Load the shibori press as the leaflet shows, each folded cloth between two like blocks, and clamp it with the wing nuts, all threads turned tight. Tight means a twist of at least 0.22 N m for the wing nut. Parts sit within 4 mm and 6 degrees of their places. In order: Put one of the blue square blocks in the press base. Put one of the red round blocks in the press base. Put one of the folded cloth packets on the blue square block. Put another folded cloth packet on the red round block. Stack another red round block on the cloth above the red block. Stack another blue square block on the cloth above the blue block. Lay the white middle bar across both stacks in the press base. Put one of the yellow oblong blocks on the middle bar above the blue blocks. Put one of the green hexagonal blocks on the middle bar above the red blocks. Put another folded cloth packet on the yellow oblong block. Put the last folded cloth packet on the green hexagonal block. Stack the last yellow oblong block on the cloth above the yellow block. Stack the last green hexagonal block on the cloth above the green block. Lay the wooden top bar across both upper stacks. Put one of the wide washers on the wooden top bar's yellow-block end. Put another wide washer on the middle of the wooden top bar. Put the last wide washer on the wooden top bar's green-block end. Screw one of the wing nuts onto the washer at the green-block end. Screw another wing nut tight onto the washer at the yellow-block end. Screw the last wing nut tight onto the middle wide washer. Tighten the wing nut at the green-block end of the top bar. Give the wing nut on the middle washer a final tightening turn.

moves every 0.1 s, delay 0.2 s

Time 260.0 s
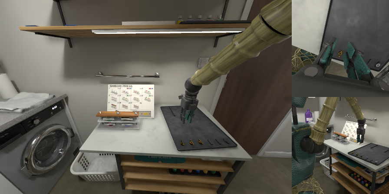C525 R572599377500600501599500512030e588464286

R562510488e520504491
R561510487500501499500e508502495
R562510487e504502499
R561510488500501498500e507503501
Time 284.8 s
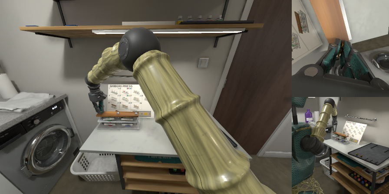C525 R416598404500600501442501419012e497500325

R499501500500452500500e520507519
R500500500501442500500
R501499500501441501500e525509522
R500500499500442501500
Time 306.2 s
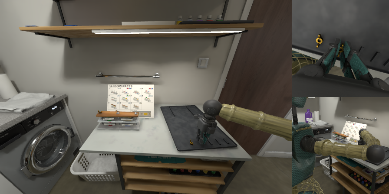C525 R587621362501600501599499512012e677566285

R446477519500484500500e465441543
R443483519500477501500
R443485520500470501500
R443486520500466501500e457464542
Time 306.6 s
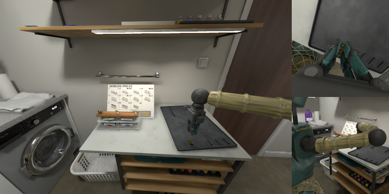C525 R567609369502600500595498530012e663540303

R443485520500466501500e458473539
R443485520501465501500e457477537
R444486520501465501500e457482536
R444486520500465501500e456485535
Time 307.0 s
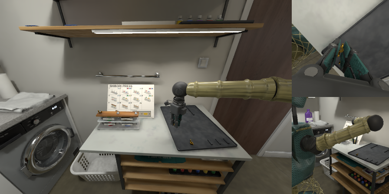C525 R543602378502600500570499572012e643525320

R444486520500466501500e452482531
R444486520501465501500
R444485520501465501500
R443485521500467501500e452497529
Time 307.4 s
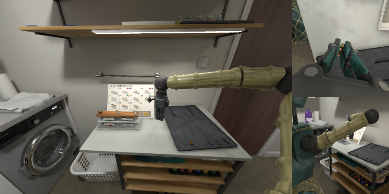C525 R518597386501600501525499597012e621518334

R441485522500468501500e450501529
R441488522501474501500e449501526
R444491520501482501500e449501522
R457499516501490501500e460503517
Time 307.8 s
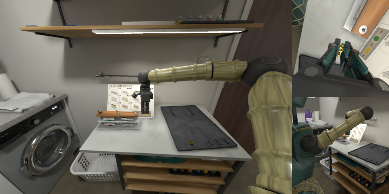C525 R493590395500600500477500597012e599517347

R472508511501495501500e474505512
R487507506e488504506
R497503502
hold
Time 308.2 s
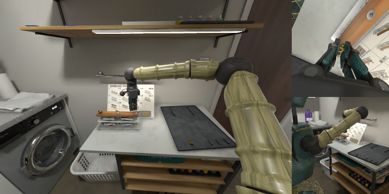C525 R477591400499600500464500593012e586519352

hold
hold
hold
R506501503
R513504505
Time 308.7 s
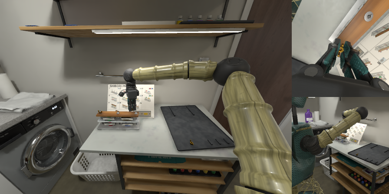C525 R477591401499600501464499593012e586519352

R516506505
R513507505
R507508503
R502510501
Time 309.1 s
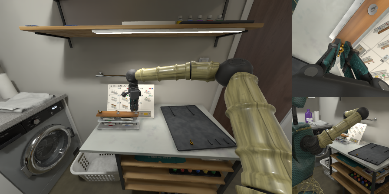C525 R482593403499600501464499593012e590520351

R500507499
hold
hold
hold
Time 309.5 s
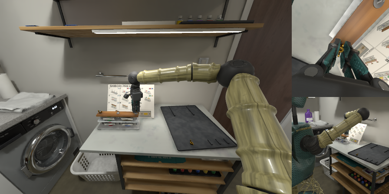C525 R483596403499600501464499593012e591521352

R500502500
R500506500e500505503
R499507500e500506503
R499505500
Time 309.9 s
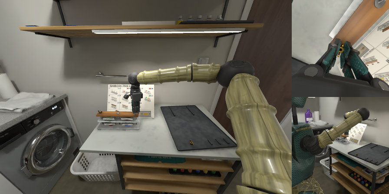C525 R483598403499600501464499593012e591522352

R500502500
hold
hold
R500501500
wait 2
R499501500500522500500
R499502500500544499500e493485494
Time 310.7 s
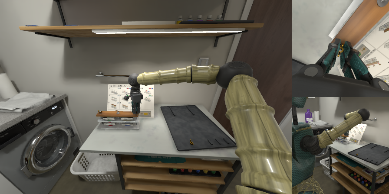C525 R483599403499600501464499593012e591523353

R499502500500552499500
R500502500499552500500e490482492
R500502500499552500500
R500502500499552499500e487481491
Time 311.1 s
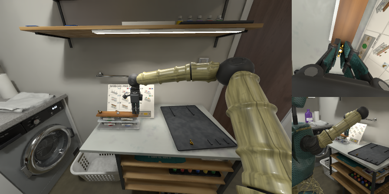C525 R483599403500600501523499597012e587515350

R499502500500552499500
R499502500500552499500e485480490
R499502500499552499500
R500502500499553500500e482479488
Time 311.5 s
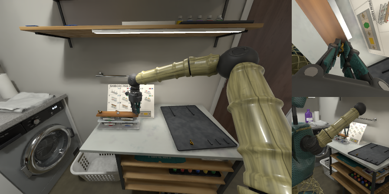C525 R483599403500600501585499553012e582506345

R499502500500553499500e481479487
R499502500500552499500
R499502500500552499500e477479485
R499502500499552499500
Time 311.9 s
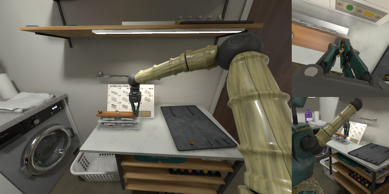C525 R483599403501600500597499477012e574497339

R499503500499552499500e474480485
R499503500500553499500
R499503500500553499500e470481482
R499503500500552499500
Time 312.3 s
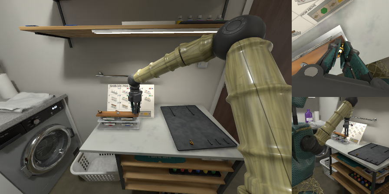C525 R483599403500600499553499415012e563489333

R499503500500552499500e467484482
R499503500500553499500
R499503500499553499500e463486481
R499503500499549499500
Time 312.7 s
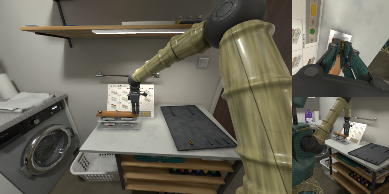C525 R483599403500600499478499402012e550481325

R499503500500530499500
hold
hold
R499503500500500500500
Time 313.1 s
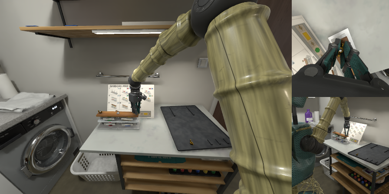C525 R483599403500600499429499430012e540478319

hold
R500500500
hold
hold
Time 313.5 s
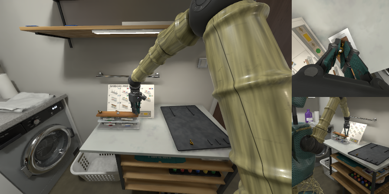C525 R483599403500600499428499430012e540478319

hold
R499502500500497500534
R499503500500492500500e494500499
R499503500500478500500
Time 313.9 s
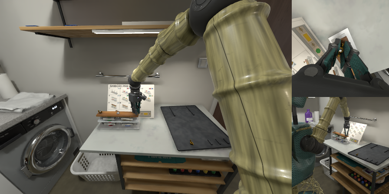C525 R483599403500600499430499429014e540478319

R499500499500463500500
R501499500500454501500
R501500500500447501500
R499500499500443500500e537516521
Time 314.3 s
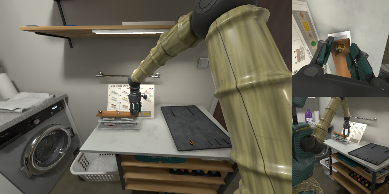C525 R483600403500600499471499404046e546480323

R499500500501442500500
R500500500500442501500e536520521
R500499500500441501500e535522521
R500500500500441500500e532523520
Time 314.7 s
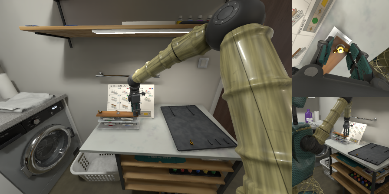C525 R483600403501600499554499416046e561488331

R500500500500441500500
R500500500500442500500e527524517
R500500500500442501500
R500500499500442501500e523525516
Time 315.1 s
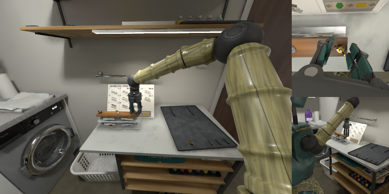C525 R483600403501600500599499488046e574497339

R499500499501443500500
R499500500501444500500e518523513
R499500500500444500500
R501500500500445500500e516524512
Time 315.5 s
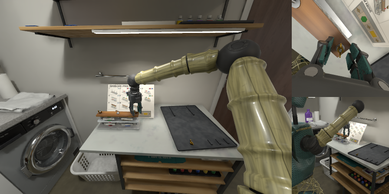C525 R483600403501600501574498568046e583508346

R500500500500446501500
R499500500500447501500e512521510
R499500500500446500500
R500500499501447500500e509520509
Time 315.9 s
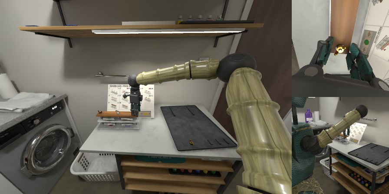C525 R483600403499600501501499600046e588517350

R500500500501447500500
R501500500500447500500e507520508
R499500500500446500500
R499500500500447501500e506518507
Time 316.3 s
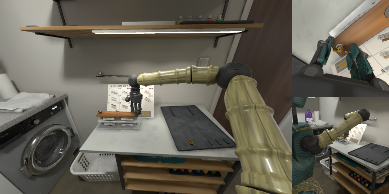C525 R483600403499600501429499570046e592525354

R500500499500447501500
R500500499500447500500e504517506
R500500500501447500500
R499500500501446500500e503516506
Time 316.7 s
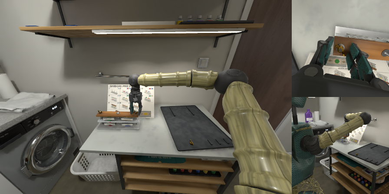C525 R483600403499600499400499498046e594533357

R500500500500449500462
R500500500500465500500
R500500500500481500500
hold
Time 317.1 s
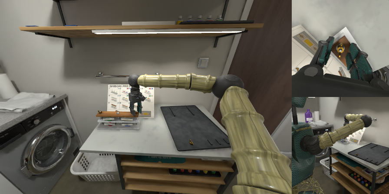C525 R483600403500600499424499435025e594538359

R500500500500498500500
hold
R500500500500500500495
hold
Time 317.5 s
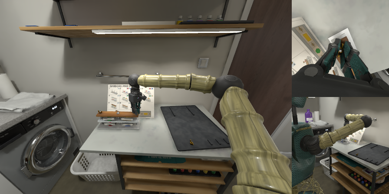C525 R483600403500600499429499430012e594538359

hold
R500500500500522500500e500498499
R500500500500545500500
R500500500500553500500e498487495
R500500500499553500500
R500500500499553500500e497486495
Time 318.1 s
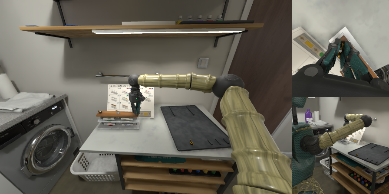C525 R483600403499600499406499465012e594535357

R499500500499553499500
R499500500500553499500e494483494
R499500500500553499500
R500500500499553499500e494483493
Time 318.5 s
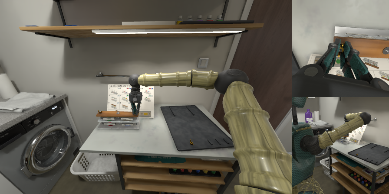C525 R483600403498600500409499542012e593528355

R500500500499554499500
R499500500499553499500e492482493
R499500500500553499500
R499500500500553499500e490481492
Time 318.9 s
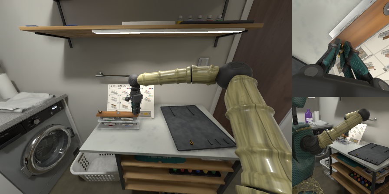C525 R483600403499600501467499594012e590520352

R499500500500553499500
R499501500499554500500e487480490
R499501500499555500500e486479489
R499501500499556499500e484479489
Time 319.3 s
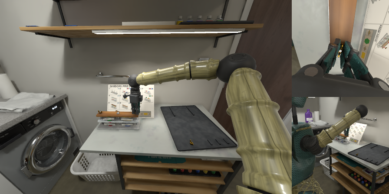C525 R483600403500600501544499590012e585511348

R499501500499556499500
R499501500500556499500e480477487
R499501500500556499500
R499501500500556499500e477478485
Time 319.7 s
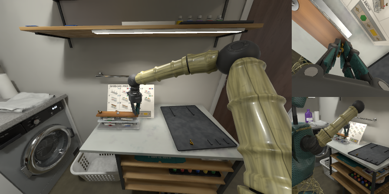C525 R483600403500600500596500527012e578502342

R499501500499556499500
R499501500499555499500e473478484
R499501500500555499500
R499502500500556499500e469479482
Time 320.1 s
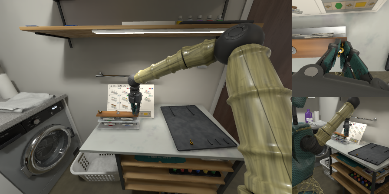C525 R483600403501600499585499447012e568492336

R499502500500556499500
R499502500499555499500e466483481
R499502500499555499500e465485481
R499502500499556499500e462486480
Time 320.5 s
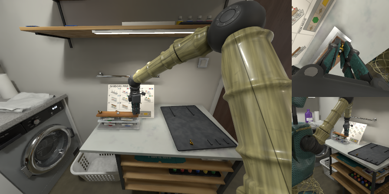C525 R483600403500600499516499401012e554484327

R499502500500556499500e459488480
R499502500500547499500
R499502500500526499500
hold
